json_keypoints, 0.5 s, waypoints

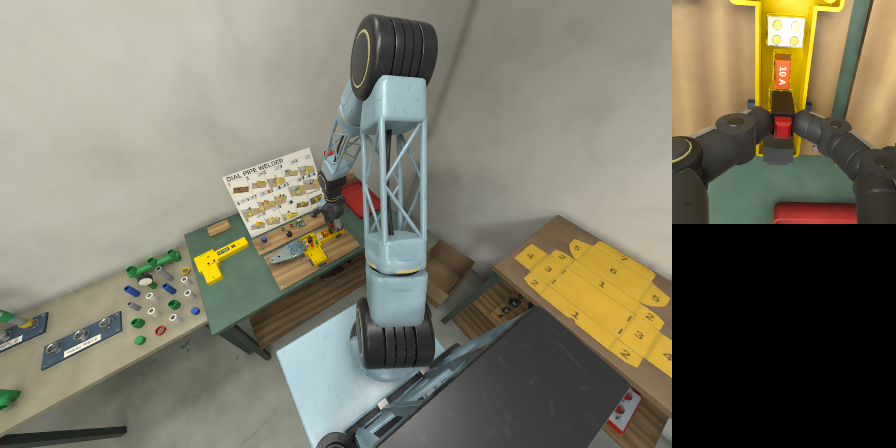R 583 -150 66, 3 1 -100, 100 6 3, 13, tips 0 -21 175, 30 95 176, 0 16 177, -30 94 177. Base. Camera 7 164 876, 55 -32 -77, -51 -86 0
{"arm": {"points": [578.8, -151.0, 186.3, 566.5, -151.0, 65.9, 599.2, -149.2, 66.9], "thumb": [0.0, -20.6, 175.0], "index": [30.3, 94.9, 176.1], "middle": [0.0, 15.5, 177.2], "ring": [-30.3, 94.4, 176.5]}, "base": [0.0, 0.0, 0.000]}

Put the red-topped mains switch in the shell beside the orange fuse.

{"arm": {"points": [578.3, -150.6, 172.8, 572.4, -150.3, 52.5, 592.4, -149.2, 53.2], "thumb": [0.0, -12.8, 171.8], "index": [30.3, 94.7, 176.2], "middle": [0.0, 2.6, 172.0], "ring": [-30.3, 95.0, 176.2]}}
